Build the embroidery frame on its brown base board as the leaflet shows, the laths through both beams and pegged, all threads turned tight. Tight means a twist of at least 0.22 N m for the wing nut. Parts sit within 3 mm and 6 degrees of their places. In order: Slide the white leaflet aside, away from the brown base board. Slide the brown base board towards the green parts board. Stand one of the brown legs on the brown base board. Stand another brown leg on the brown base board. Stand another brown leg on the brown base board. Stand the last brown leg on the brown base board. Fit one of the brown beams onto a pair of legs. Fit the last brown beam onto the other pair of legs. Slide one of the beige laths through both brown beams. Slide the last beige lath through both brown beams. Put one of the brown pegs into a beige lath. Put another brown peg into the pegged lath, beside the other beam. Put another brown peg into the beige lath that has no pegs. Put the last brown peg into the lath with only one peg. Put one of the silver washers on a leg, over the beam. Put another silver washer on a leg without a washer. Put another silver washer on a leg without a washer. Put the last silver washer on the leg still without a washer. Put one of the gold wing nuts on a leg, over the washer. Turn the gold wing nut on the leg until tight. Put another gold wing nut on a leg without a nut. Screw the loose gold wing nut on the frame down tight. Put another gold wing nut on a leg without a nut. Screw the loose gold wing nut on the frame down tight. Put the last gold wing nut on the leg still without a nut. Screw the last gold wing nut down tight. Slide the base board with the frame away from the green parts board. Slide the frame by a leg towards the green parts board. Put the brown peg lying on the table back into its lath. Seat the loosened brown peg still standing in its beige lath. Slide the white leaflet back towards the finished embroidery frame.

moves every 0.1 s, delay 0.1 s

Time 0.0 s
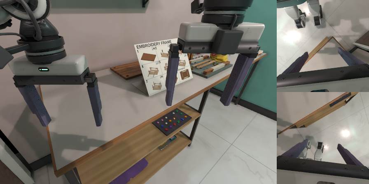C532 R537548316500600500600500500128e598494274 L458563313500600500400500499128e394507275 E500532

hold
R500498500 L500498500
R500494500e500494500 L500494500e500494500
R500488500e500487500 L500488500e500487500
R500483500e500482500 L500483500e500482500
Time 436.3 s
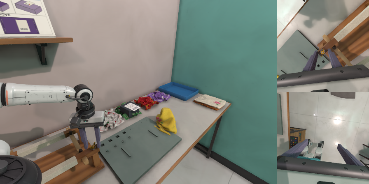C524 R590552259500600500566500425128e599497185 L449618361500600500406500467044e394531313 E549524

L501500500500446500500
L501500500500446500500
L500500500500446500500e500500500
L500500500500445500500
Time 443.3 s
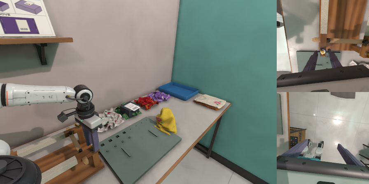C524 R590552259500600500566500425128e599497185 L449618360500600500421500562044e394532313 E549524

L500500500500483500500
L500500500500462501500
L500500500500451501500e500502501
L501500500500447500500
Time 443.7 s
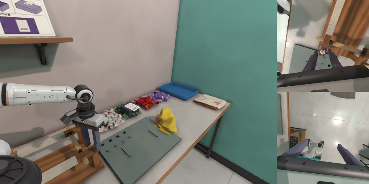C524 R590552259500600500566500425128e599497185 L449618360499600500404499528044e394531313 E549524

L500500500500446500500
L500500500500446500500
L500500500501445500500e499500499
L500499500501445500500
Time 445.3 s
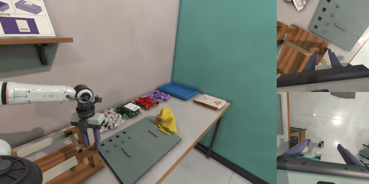C524 R590552259500600500566500425128e599497185 L449618361500600500600500492044e394530313 E549524

L500500500500446500500
L500500500500446500500e500502501
L500500500500446500500
L500500500500446500500
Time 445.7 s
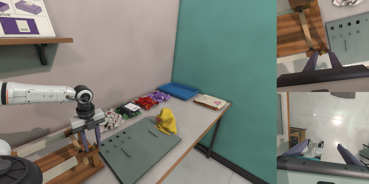C524 R590552259500600500566500425128e599497185 L449619361500600500573500568044e394530313 E549524

L500500500500445500500
L500500500500446500500
L500500500500448500500e500502500
L500500500500450500500
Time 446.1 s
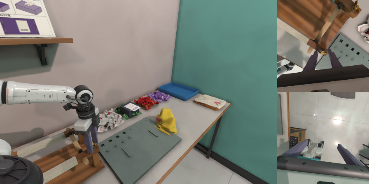C524 R590552259500600500566500425128e599497185 L449618361500600500489500599044e395529313 E549524

L500500500500467500500
L500500500500487500500
hold
L500500500500501500460
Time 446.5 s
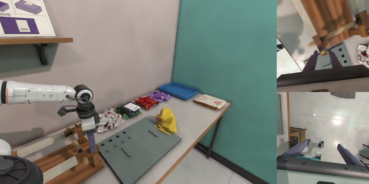C524 R590552259500600500566500425128e599497185 L449618361500600500460500592044e395529313 E549524

L500500500500501500460
L500500500500500500460
L500500500500500500461
hold
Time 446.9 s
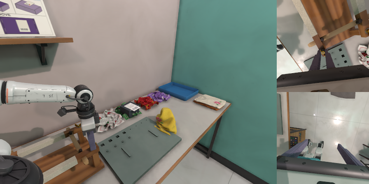C524 R590552259500600500566500425128e599497185 L449618361500600500460500592013e395529313 E549524

hold
L500500500500501500500
L500500500500517500500
L500500500500538500500
L500500500500549500500
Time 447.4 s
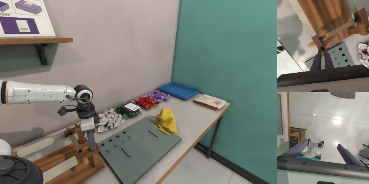C524 R590552259500600500566500425128e599497185 L449618361500600500478500598013e395529313 E549524

L500500500500553500500e500504501
L500500500500554500500
L500500500500554500500
L500500500500555500500
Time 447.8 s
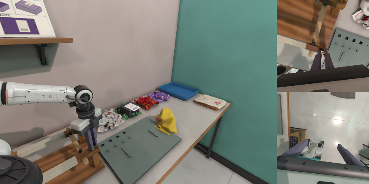C524 R590552259500600500566500425128e599497185 L449619361500600500556500583013e394530313 E549524

L500500499500555501500
L500500499500554501500e499504500
L500500500500554500500
L499500500499555500500
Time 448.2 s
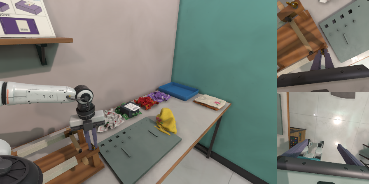C524 R590552259500600500566500425128e599497185 L449618361500600500599500514013e394531313 E549524

L499500500500555500500
L499500500500554500500
L500500500500554501500e500503501
L500500500500555501500
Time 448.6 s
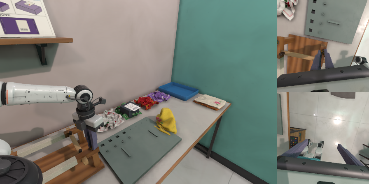C524 R590552259500600500566500425128e599497185 L449618361500600500577500436013e394531313 E549524

L499500500500555500500
L499500500500554500500
L499500500500554500500e499504500
L500500500500555500500
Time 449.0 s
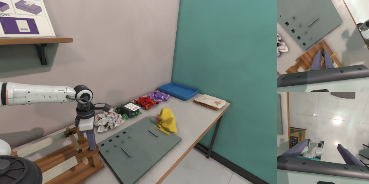C524 R590552259500600500566500425128e599497185 L449618361500600500515500401013e394531313 E549524

L500501500500555501500
L500501500500554501500
L499501501500554500500
L499500501500555500500e499503499
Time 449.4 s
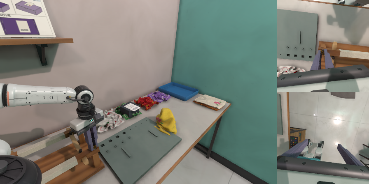C524 R590552259500600500566500425128e599497185 L449619361500600500429500430013e394532313 E549524

L500501501500555500500
L500501500500554500500
L500501500500554500500
L500501500500553500500
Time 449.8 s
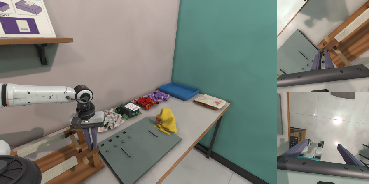C524 R590552259500600500566500425128e599497185 L449618361500600500400500506013e394532313 E549524

L500501501500550500500e500503501
L501501501500533500500
L501501501500513500500
hold
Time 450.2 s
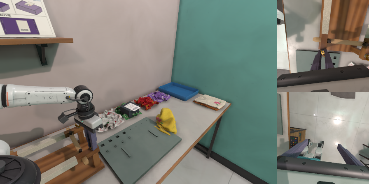C524 R590552259500600500566500425128e599497186 L449619361500600500420500560013e394533313 E549524

hold
L500500500500500500500
hold
hold
hold
L500500501500500500531
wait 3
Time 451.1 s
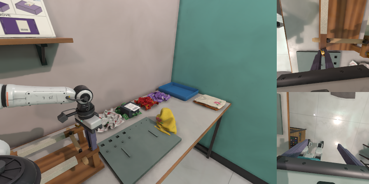C524 R590552259500600500566500425128e599497185 L449619361500600500422500562013e394532313 E549524

hold
hold
L500500499
L500500499500490500500
